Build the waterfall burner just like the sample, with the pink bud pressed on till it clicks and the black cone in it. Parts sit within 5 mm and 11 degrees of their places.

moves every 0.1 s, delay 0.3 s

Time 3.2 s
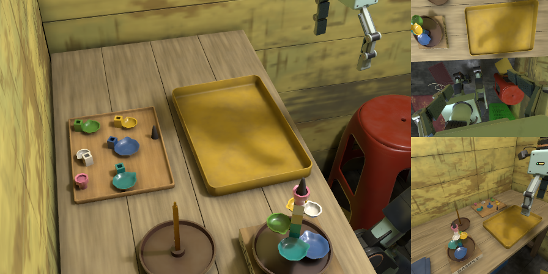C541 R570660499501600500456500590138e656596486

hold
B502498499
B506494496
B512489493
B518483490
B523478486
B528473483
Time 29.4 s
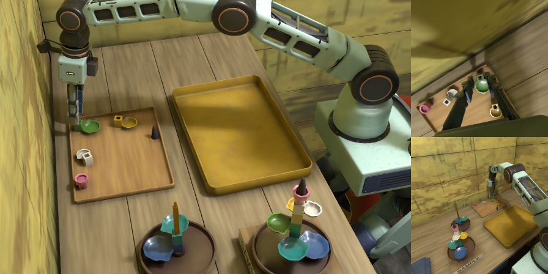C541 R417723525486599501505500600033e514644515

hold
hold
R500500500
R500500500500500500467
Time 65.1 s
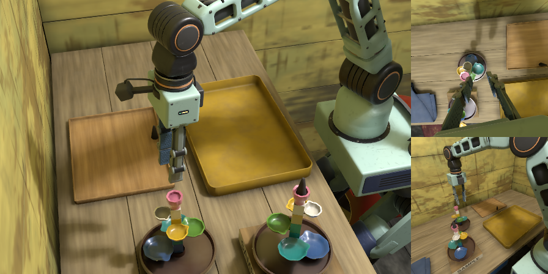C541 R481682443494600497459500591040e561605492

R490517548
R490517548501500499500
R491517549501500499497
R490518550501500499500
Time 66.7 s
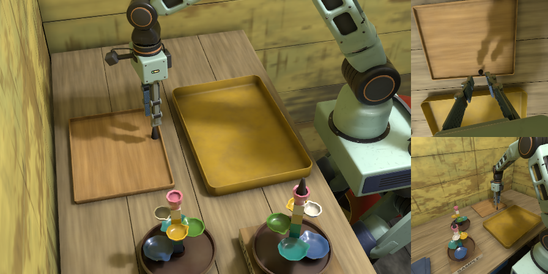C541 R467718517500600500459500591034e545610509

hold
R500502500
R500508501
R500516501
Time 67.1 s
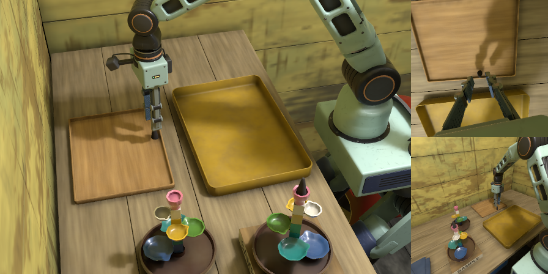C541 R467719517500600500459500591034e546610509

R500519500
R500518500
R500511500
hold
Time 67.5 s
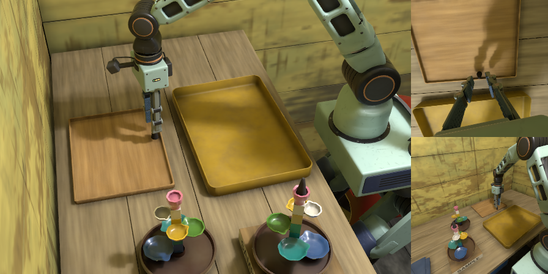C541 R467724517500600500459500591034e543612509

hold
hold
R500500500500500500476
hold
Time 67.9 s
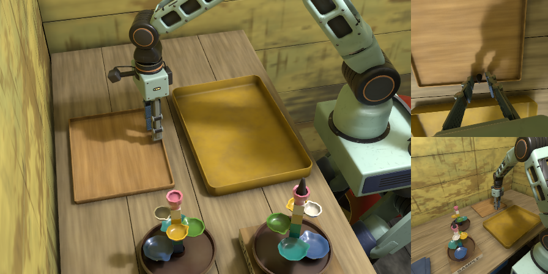C541 R467728517500600500459500591034e542612509

hold
hold
hold
hold
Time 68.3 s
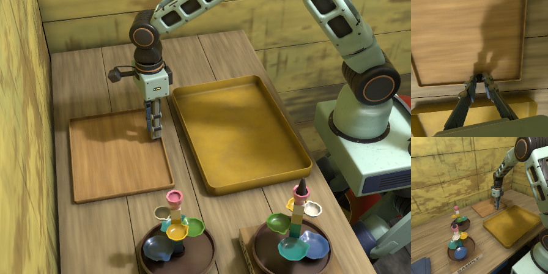C541 R467728517500600500459500591013e542612509

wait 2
R500490500
R500479499
R501466495
R502457488
R505458476
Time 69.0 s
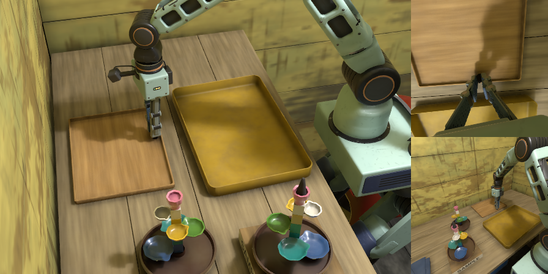C541 R467727517500600500459500591013e543612509

R507464465
R509471456
R509476453
R509479452
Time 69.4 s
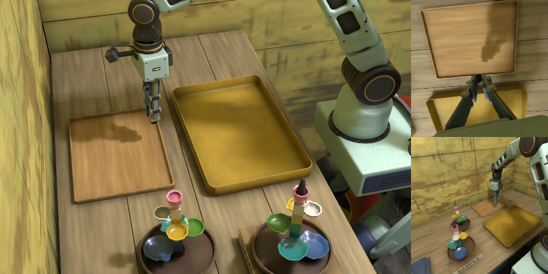C541 R468710512499600500459500591013e550608508

R509479452
R510478451
R510477451
R509478453
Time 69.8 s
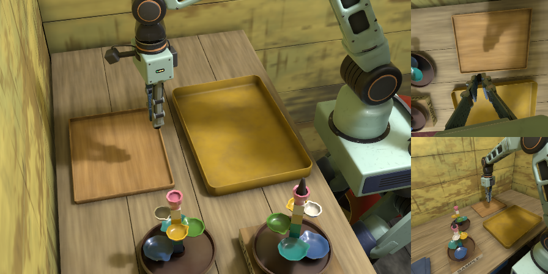C541 R472699492499600500459499591013e556605503

R509479451
R509481451
R510483450
R510487448
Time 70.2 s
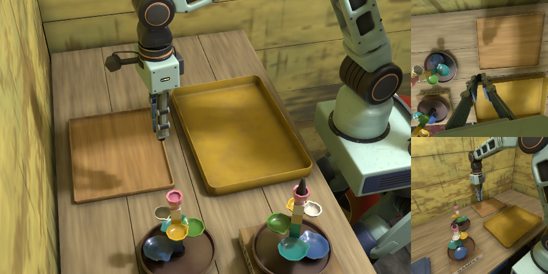C541 R476688468499600501459499591013e559605497

R510490448
R509494450
R509496453
R507499465
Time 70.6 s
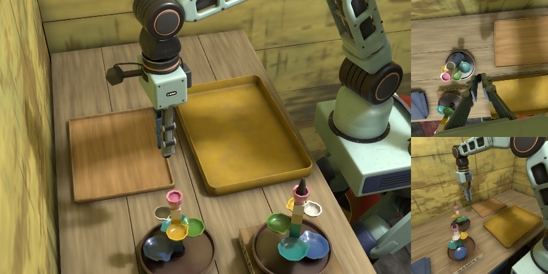C541 R480681449499600501459499591013e557607491

R504500476
R502501489
hold
R500500500499500500500
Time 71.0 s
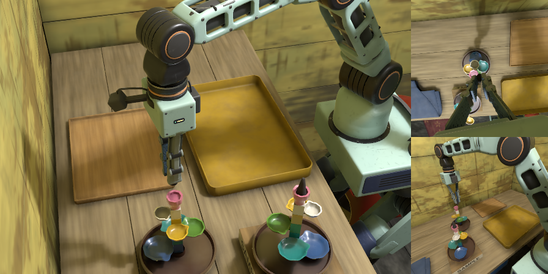C541 R484679428500600501459499591013e554613481

hold
hold
hold
hold
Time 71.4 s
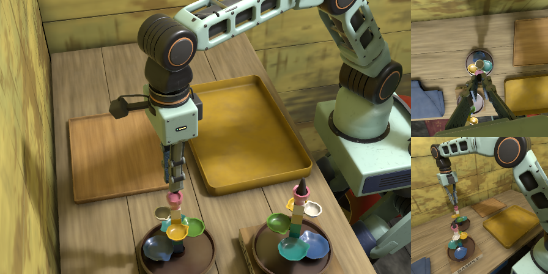C541 R484680426499600500459499591013e554613480

R500504500
R500507500
R500508500
R500507500
R500506500
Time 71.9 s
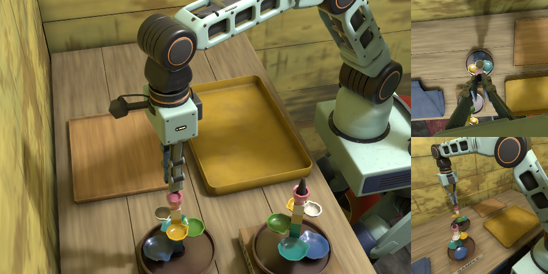C541 R484680426499600500459500591013e554613481

R500506500
R500506500
R500505500
hold
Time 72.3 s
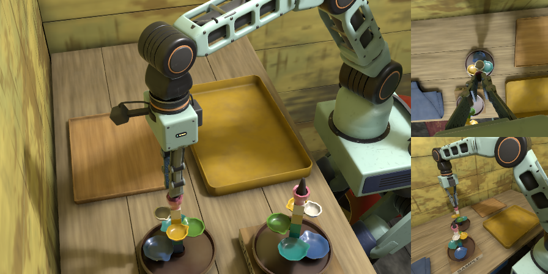C541 R484683426500600500459500591013e554613481

R500501500
hold
hold
R500500500500500499520
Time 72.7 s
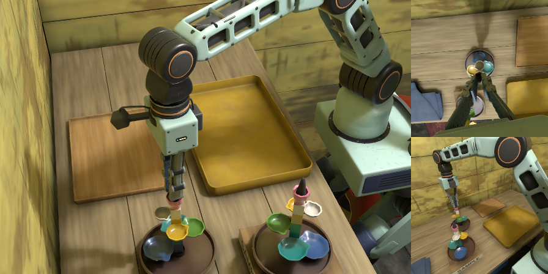C541 R484685426499600500459500591013e554613481

hold
hold
hold
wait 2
R500495500
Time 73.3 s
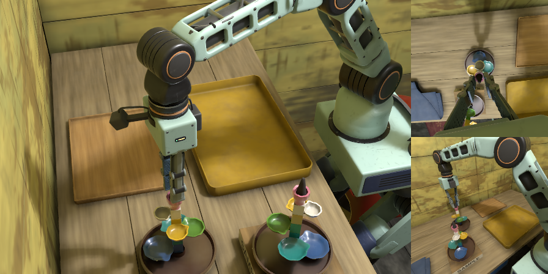C541 R484685426500600500459500591030e553613481

R500487500
R504476503
R510467508
R520469515
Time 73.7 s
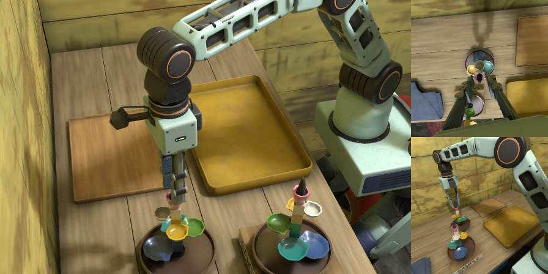C541 R484685426500600500459500591033e553613481

R531480524
R537490528
R537493529
R530495523
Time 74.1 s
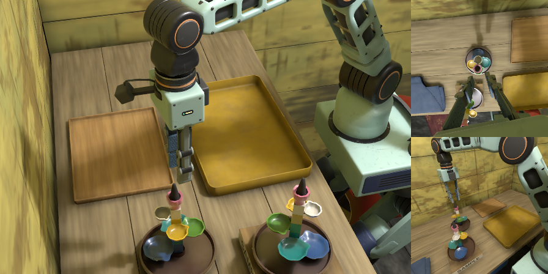C541 R490672431500600500460500591033e561606487

R522496517501500500500
R513498509
R505499504
hold
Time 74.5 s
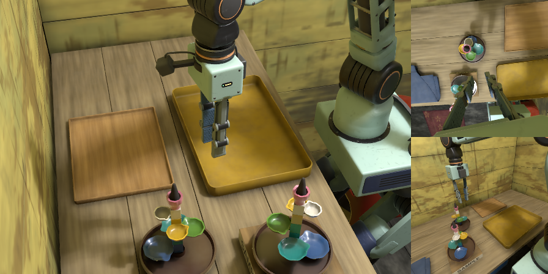C541 R504669441500600499460501591033e573600497

R500500500
hold
hold
hold
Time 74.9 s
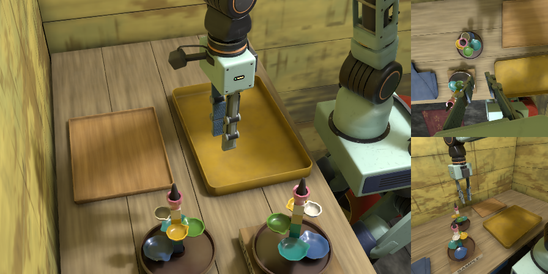C541 R507668444500600500459500591033e576599499

hold
hold
hold
hold
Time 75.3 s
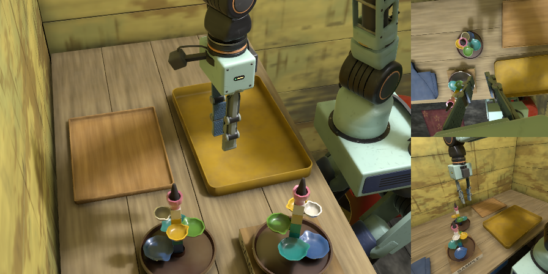C541 R507668444500600500459500591033e576599499

hold
hold
hold
hold
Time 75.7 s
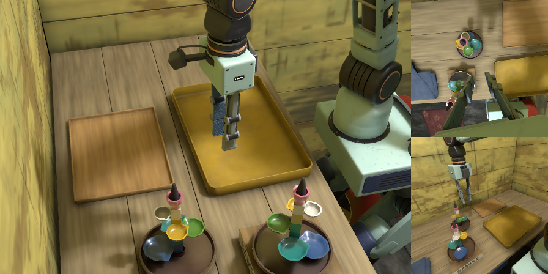C541 R507668444500600500460500591033e576599499

done
